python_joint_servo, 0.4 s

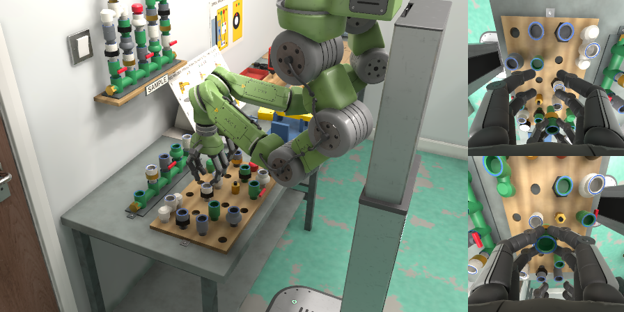R joints -28 -25 62 70 128 138 -24, 397 -26 135, -1 0 -100, -100 0 1, 2, tips 19 -9 145, 18 9 145, -18 16 146, -18 -16 146. L joints -17 -36 63 83 55 -142 -107, 378 106 146, 0 0 -100, 100 0 0, 33, tips 19 24 147, 18 -24 146, -18 -24 146, -18 24 146. Torso joints 782. Base. Camera -179 1073 904, 37 -76 -53, -90 -44 0
right.servo_j([-0.491, -0.438, 1.087, 1.225, 2.239, 2.402, -0.414])
right.gripper.move(0.002)
right.move_thumb(0.019, -0.009, 0.145)
right.move_index(0.018, 0.009, 0.145)
right.move_middle(-0.018, 0.016, 0.146)
right.move_ring(-0.018, -0.016, 0.146)
left.servo_j([-0.305, -0.623, 1.100, 1.450, 0.967, -2.484, -1.864])
left.gripper.move(0.033)
left.move_thumb(0.019, 0.024, 0.147)
left.move_index(0.018, -0.024, 0.146)
left.move_middle(-0.018, -0.024, 0.146)
left.move_ring(-0.018, 0.024, 0.146)
torso.move(0.782)
base.move(0.000, 0.000, 0.000)

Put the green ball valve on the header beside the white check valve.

right.servo_j([-0.293, -0.201, 1.076, 1.001, 2.232, 2.398, -0.613])
right.gripper.move(0.000)
right.move_thumb(0.018, -0.004, 0.142)
right.move_index(0.018, -0.001, 0.140)
right.move_middle(-0.018, 0.002, 0.141)
right.move_ring(-0.018, -0.001, 0.141)
left.servo_j([-0.570, -0.647, 1.039, 1.454, 0.866, -2.336, -1.705])
left.move_thumb(0.019, 0.024, 0.146)
left.move_ring(-0.018, 0.025, 0.146)
